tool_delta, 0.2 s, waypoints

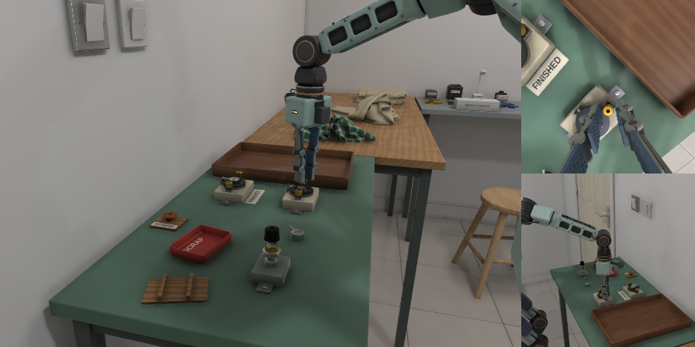R 109 326 921, -1 100 -1, 73 2 68, 22. Camera 388, 0 34 94, 100 -1 0

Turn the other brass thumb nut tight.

R500500501500500501487
